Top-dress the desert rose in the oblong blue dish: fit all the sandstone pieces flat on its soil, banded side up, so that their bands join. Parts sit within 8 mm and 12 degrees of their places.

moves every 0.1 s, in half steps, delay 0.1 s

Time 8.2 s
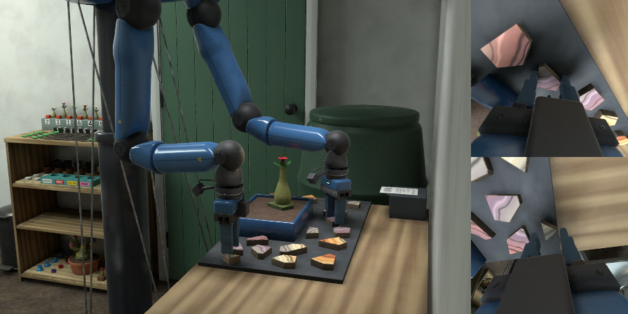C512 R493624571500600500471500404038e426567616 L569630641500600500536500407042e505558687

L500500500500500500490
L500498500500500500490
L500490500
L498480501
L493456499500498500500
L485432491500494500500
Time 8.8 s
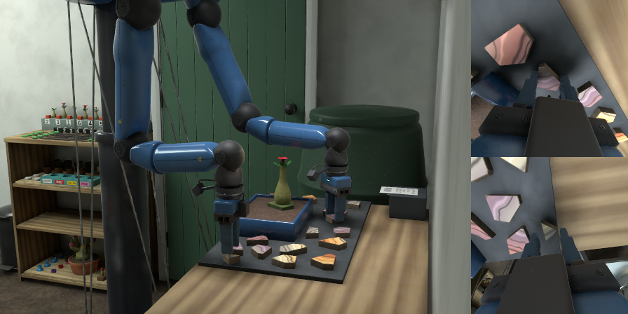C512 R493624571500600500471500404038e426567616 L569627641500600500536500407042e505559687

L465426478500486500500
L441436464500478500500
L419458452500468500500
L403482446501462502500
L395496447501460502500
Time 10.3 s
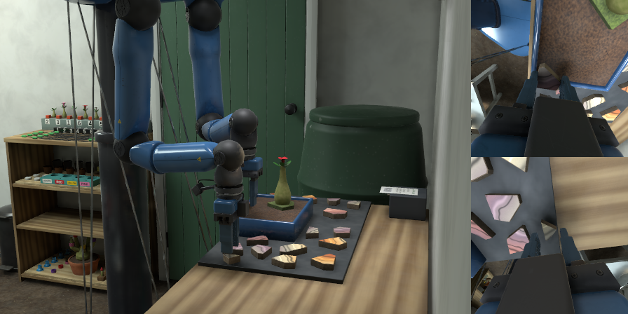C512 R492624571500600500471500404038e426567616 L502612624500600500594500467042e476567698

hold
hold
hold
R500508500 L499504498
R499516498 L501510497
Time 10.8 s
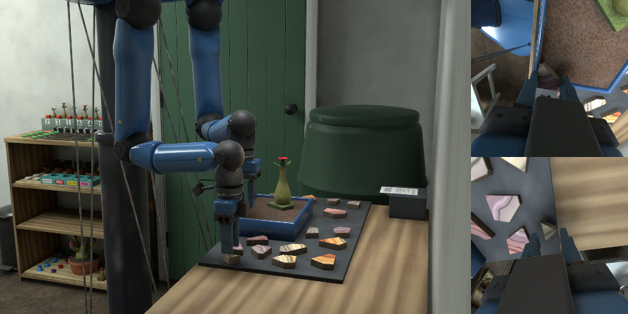C512 R492625571500600500471500404038e426567616 L501613624500600500595500468042e475567699

R499522498 L502514499
R500522500 L500518500
R500518500 L500516500
R500510500 L500514500
L497510499
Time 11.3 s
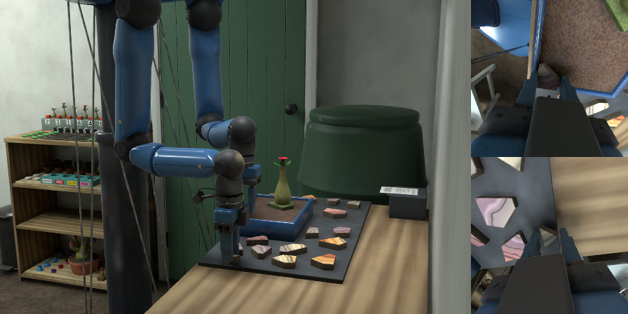C512 R492630570500600500471500404038e427567615 L501617624500600500595500468042e475567699

L495506498
L496504500
L498504501
hold
hold
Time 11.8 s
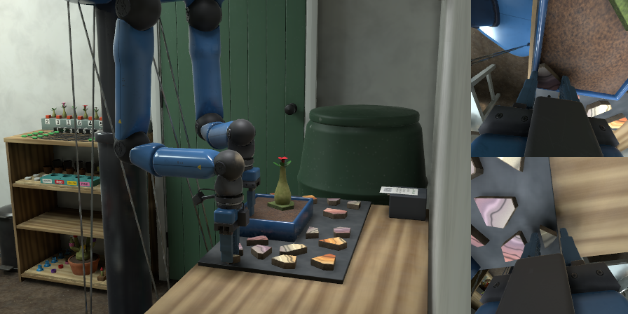C512 R492630570500600500471500404038e427567615 L500619624500600500595500468042e475567699

R500500500500498500462 L500500500500500500510
L500500500500500500506
hold
hold
hold
hold
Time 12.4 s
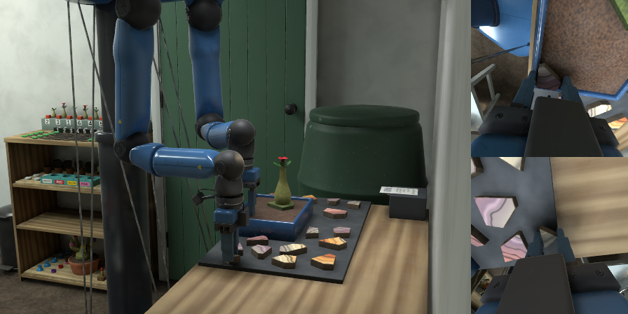C512 R492630570500600500471500404026e427567615 L500619624500600500595500468048e475567699

L500498500
L500488500
R499498503 L501478502
R501492508500496500500 L501478508500502500500
R502480521500486500500 L502482521500508500505
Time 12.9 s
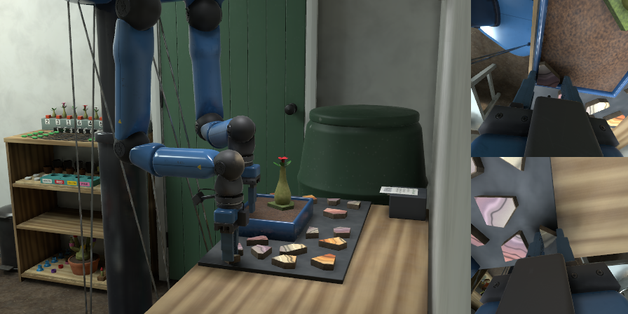C512 R492630571500600500472500404025e426567616 L501616624500600500595500468048e475567699

R507456551500466500500 L507490551500520500500
R512436584500446500500 L513496581500532500500
R515424607500430500500 L518500608500542500500
R518420618500420500500 L524500622500550500500
R518432623501418502500 L532500626502552499500
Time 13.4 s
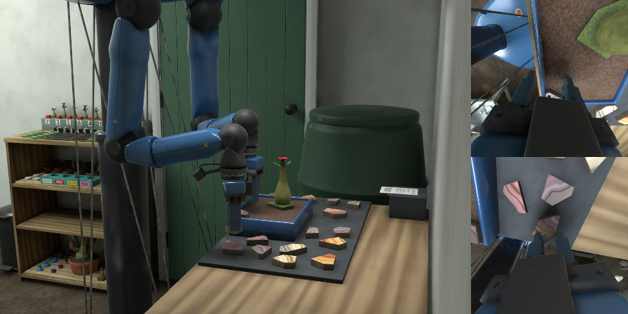C512 R496615591500600499518499402025e420567615 L504614644500600499582500442053e470568713

R520452622503418501500 L536500624502552499500
R522476621503416501500 L541500622502552499500
R519498620503418501500 L545500620502552499500
R517518610503426501500 L549502618502552499500
R515532596503436501500 L553504619502552499500
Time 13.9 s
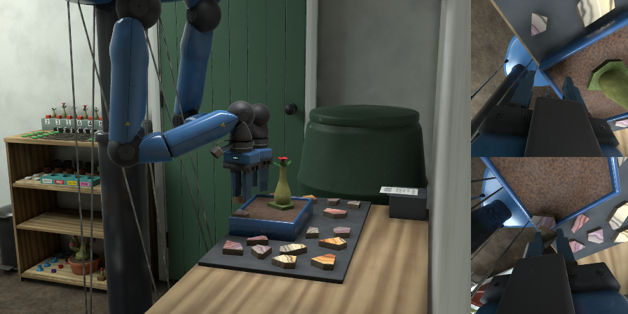C512 R501607624500600499582499442025e424567606 L515614678499600499544500410053e453565726

R511530565502456499500 L557514617502550499500
R505522533502478499500 L562526613502550499500
R503512512 L560538600501546497500
R501504502500498500500 L552544585503538497500
L535534557504526498500
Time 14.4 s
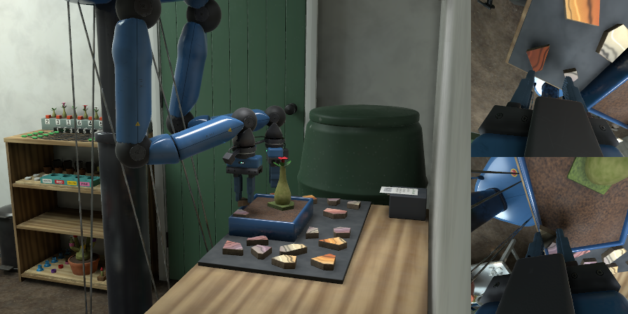C512 R503613636500600500594500467025e430568606 L531622710500600499497499400053e451566711

L519518529502514499500
L509508511
L503502503502500499500
hold
hold
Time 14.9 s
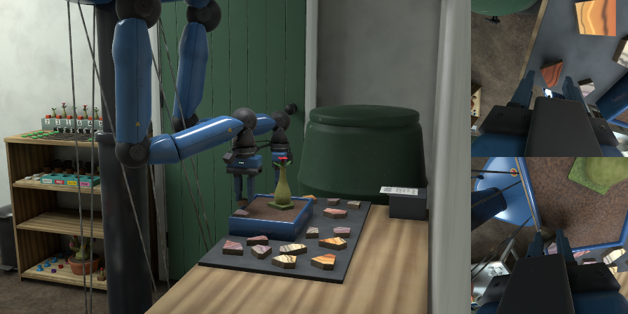C512 R502613636500600500595499467025e429568606 L533624714500600500490500400053e453566710

hold
hold
L503500501
hold
hold
hold
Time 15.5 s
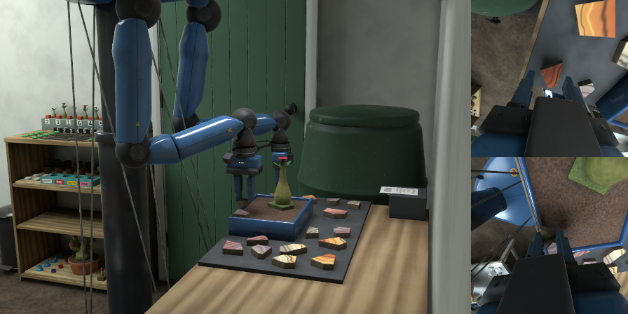C512 R502613636500600500594500467025e430568606 L534625714500600500491500400053e454567710

R503504501 L500506500
R504508500501498502500 L500516500500502500500
R502514499 L500522500
R500518500 L500524500
R500516500 L500518500
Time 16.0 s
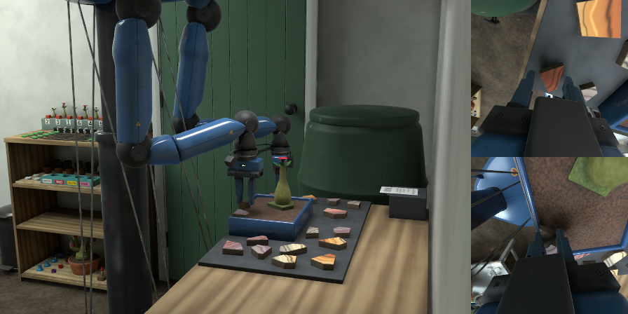C512 R503615636499600500595500468025e430568606 L534628714500600500490500401053e454567710

R500512500 L500510500
R497510499
R496506500
R498504501
R500504500
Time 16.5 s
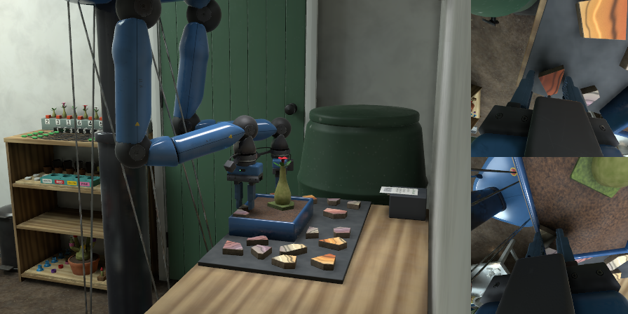C512 R503618636500600500595500468025e429568606 L534630714500600500490500401053e454567710

hold
hold
R498500501
hold
hold
R500500500
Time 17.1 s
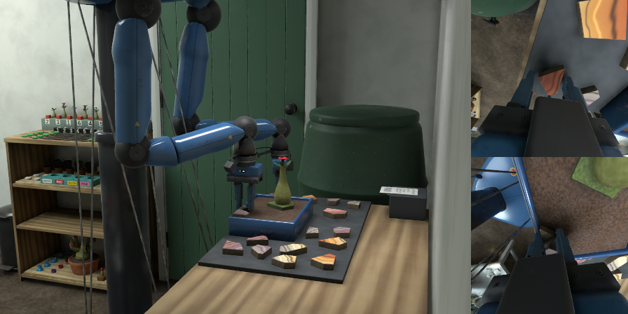C512 R503619636500600500595500468025e429568606 L534630714500600500490500401053e454567710

R500500500500500500510 L500500500500500500460
R500500500500500500505 L500500500500500500460
L500500500500500500460
L500500500500500500460
L500500500500500500490
L500500500500500500490
R500494500 L498496496500498500490
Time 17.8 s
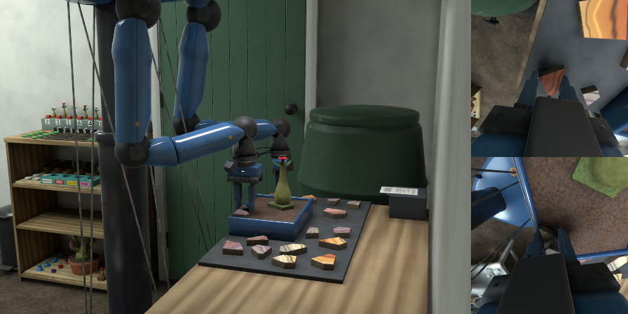C512 R503619636500600500595500468030e429568606 L534630714500600500490500401040e454567710

R500484500 L496488491500496500500
R502476499500498500500 L489470474500486500500
R506474498500494500500 L478446449500472500500
R520480491497482499500 L466430425500460500500
R541490480494466501500 L459424409498450501500
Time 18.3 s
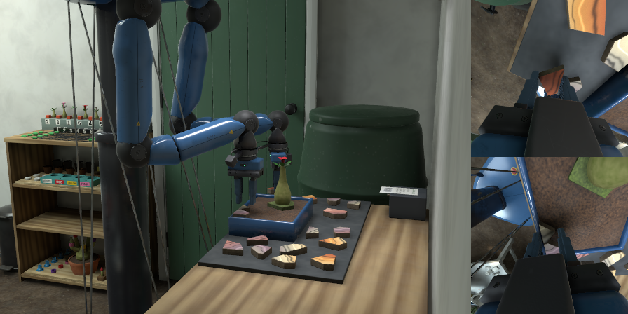C512 R504614635500600500596500472030e430568606 L530622705500600501505501400040e451566712

R562498471490448502537 L457434399498444501500
R576500465487434501500 L456458397498442501500
R586500461484428498500 L459482404498446501500
R590498461485424496500 L464502415498452501500
R590498461486424493500 L473514438498464501500
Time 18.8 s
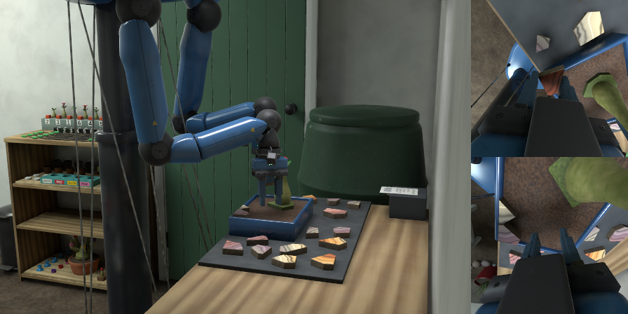C512 R526613626504599488594500535052e447568612 L518610677500600501557501418040e454566723

R590498461488424492500 L484516463498480501500
R585498466490428491500 L493512483498492501500
R579498471491436489500
R560506478492450491500
R538518486495468493500
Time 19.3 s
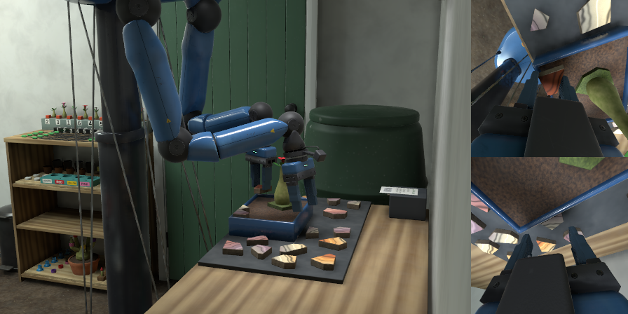C512 R546613617519597486559500581067e456566612 L516613672500600500564500423040e456566724

R517532493498484496500
R504542498
R498540501
R498526501
R500512500
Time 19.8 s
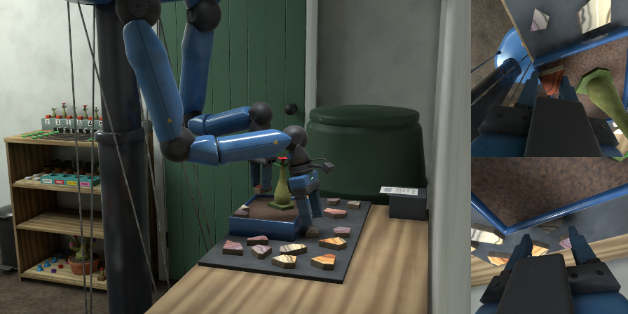C512 R550622616522597487550500587067e458566612 L516613672500600500564500423040e456566724

hold
R500500500
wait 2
R500508500 L497504499500498500500
R500516500500502500500 L497510499
R500522500 L500516500
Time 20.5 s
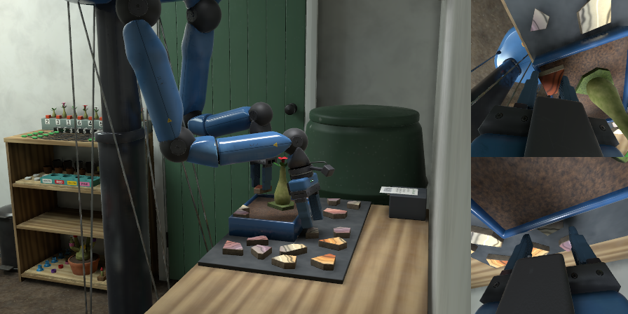C512 R550624616522597487550500587067e458566612 L516613672500600500565500424040e456566724

R503524501 L500518500
R500518500 L500516500
R500510500 L500512500
L499508503
L498506505
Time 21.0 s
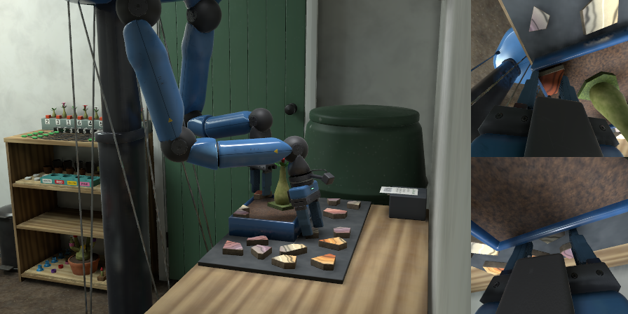C512 R550629616522597487550500586067e458566612 L516617672500600500565500424040e456566724

L497504503
L499504503
hold
hold
hold
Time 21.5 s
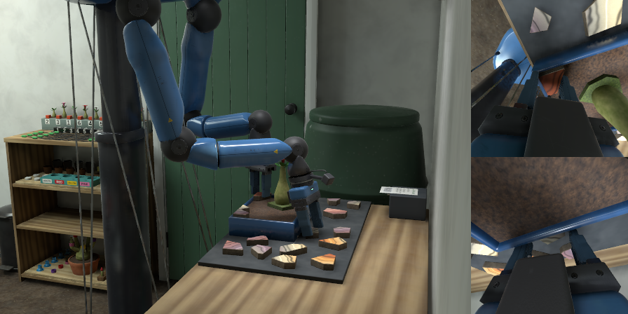C512 R550630616522597487550500586067e458566612 L515619673500600500565500424040e455566725

hold
L498500501
hold
L496500500
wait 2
R500498500500500500460 L498500501501498502510
R500498500500500500460 L498500501501500502506
R498500501500500500460 L496500502500500500500
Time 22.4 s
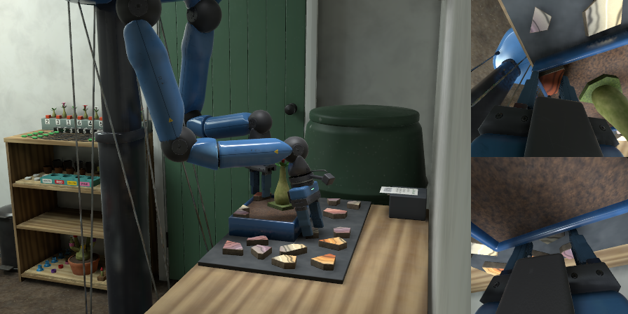C512 R550629616522597487550500586067e458565612 L515619673500600500565500424040e455566725

R498500501
R500500500500500500460
R500500500500500500490
R500498500500500500490 L502498499
R500490500500500500490 L502488499
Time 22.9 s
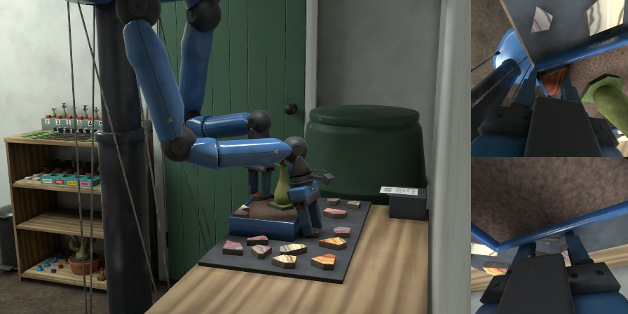C512 R550630616522597487550500586055e458565612 L515619673500600500565500424046e455566725

R500476500 L500478500
R498448501500504500500 L501478502500504500500
R499424503500510500500 L503482507500514500500
R499426507500524500500 L510490518500532500500
R499440513500540500500 L515496530500552500500
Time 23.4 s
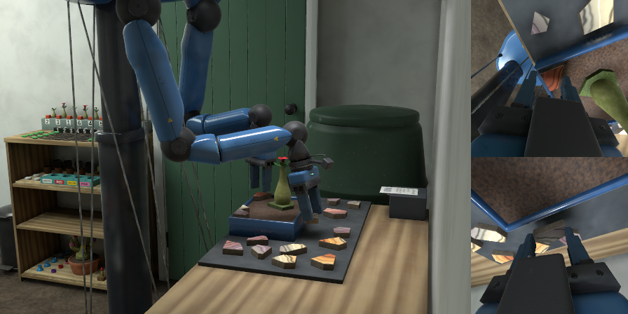C512 R550617616521597486555500583055e458566612 L516614674500600500559500419046e455566725

R498466520500560500500 L521500539500568500500
R498488527500576500500 L525500544500576500500
R497498529500586500500 L528500545500580500500
R498500531500592500500 L525502544502582499500
R498500531500592500500 L524510542502578499500
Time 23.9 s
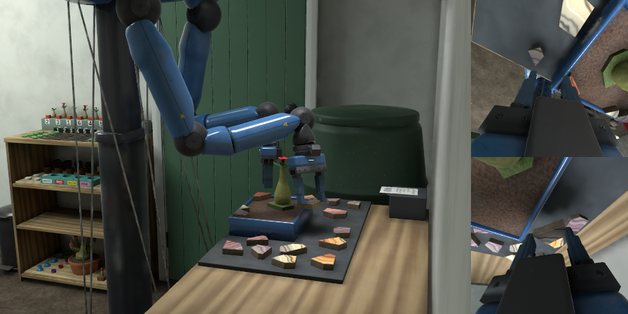C512 R549611623508597475595500530055e466563616 L522614685500600499495499400046e451565721

R499498533500592500500 L521520539502570499500
R498498536502592499500 L514534529500550500500
R498500536502590499500 L509544516500530500500
R496500537500590500500 L505536507502514499500
R497498538500592500500 L501522502
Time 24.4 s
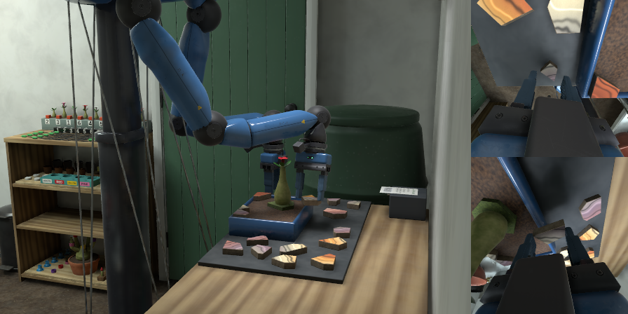C512 R549611632486597478584500446055e479557622 L526623693499600500449499414046e451566717

R494498537502592499500
R492498538502592499500
R491500539500592500500
R490498537500592500500
R489498535500590500500 L500500500
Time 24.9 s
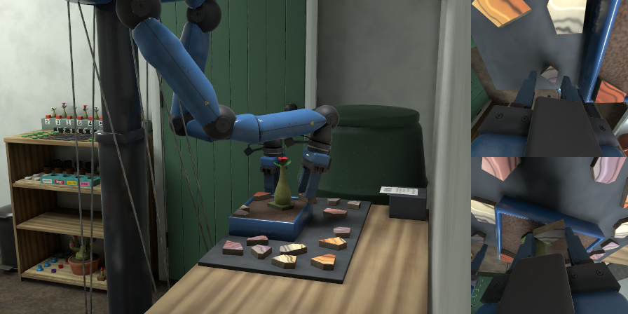C512 R546611644474597499504500400055e485553623 L527624693500600500448500414046e451566718

R487500532500582500500
R487500525500568500500
R490500517502552499500
R494504511502530499500
R498510505500514500500
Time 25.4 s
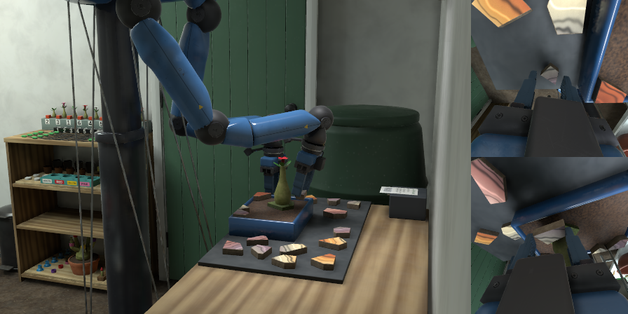C512 R544611650478597513451500413055e480556621 L527624693500600500448500414046e451566717

hold
R500502500
R500500500500500500500
hold
hold
R499502498 L498508501
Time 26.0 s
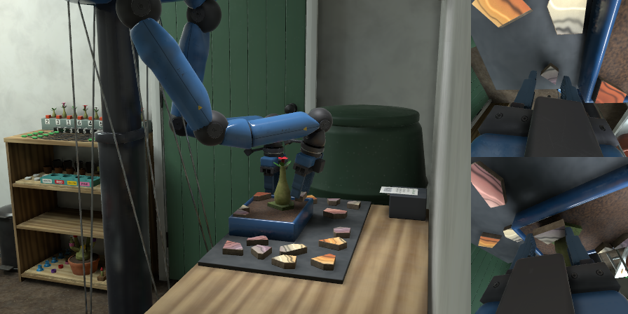C512 R544612651478597514448500415055e480556621 L527624693500600500448500414046e451566718

R497506499 L498516501
R498510501 L500520500
R500512500 L500520500
R500512500 L500516500
R500510500 L500510500
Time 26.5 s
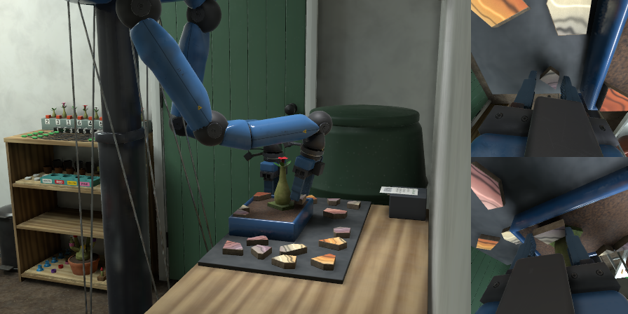C512 R544615650478597514448500415055e479556621 L526629693500600500448500414046e451566717

R500510500
R499510498
R498508496
R498506496
R500504496
